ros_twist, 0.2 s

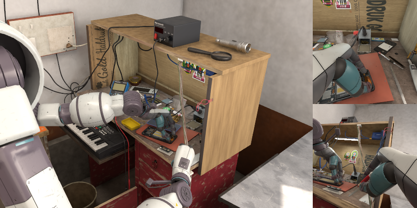R 668 -167 831, 61 61 -50, 57 11 82, 0, tips 22 43 153, 24 70 155, 9 56 79. L 768 5 791, 18 -47 -86, -94 -35 -1, 16, tips 22 -33 153, 23 -84 154, 9 -55 79. Base. Camera -74 -853 1592, 58 66 -47, 76 -65 3

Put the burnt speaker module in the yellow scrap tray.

right_twist: {linear: {x: 0.000, y: 0.000, z: 0.000}, angular: {x: 0.00, y: 0.00, z: 0.00}}
right_gripper: {position: 0.000}
right_thumb: {thumb_x: 0.000, thumb_y: 0.000, thumb_z: 0.000}
right_index: {index_x: 0.000, index_y: 0.000, index_z: 0.000}
right_middle: {middle_x: 0.000, middle_y: 0.000, middle_z: 0.000}
left_twist: {linear: {x: -0.001, y: 0.000, z: 0.018}, angular: {x: 0.00, y: 0.00, z: 0.00}}
left_gripper: {position: 0.001}
left_thumb: {thumb_x: 0.000, thumb_y: 0.000, thumb_z: 0.000}
left_index: {index_x: 0.000, index_y: 0.000, index_z: 0.000}
left_middle: {middle_x: 0.000, middle_y: 0.000, middle_z: 0.000}
cmd_vel: {linear: {x: 0.000, y: 0.000}, angular: {z: 0.00}}
